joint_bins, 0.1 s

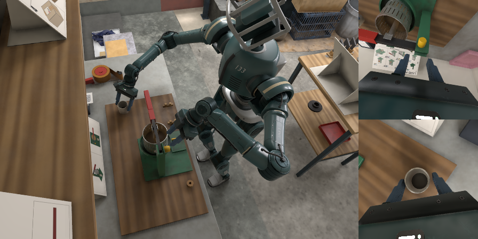R joints 51 43 -59 80 -113 55 -8, 602 -226 907, 44 32 -84, 60 -80 0, 70. L joints 98 56 -79 121 -107 83 -124, 490 199 1176, 57 -8 -81, 15 99 0, 45. Torso joints 471. Base. Camera 691 644 2050, -25 -49 -83, -92 39 5

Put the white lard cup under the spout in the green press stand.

128 126 128 126 128 127 127 157 128 128 128 128 128 128 128 105 128 128 128 128
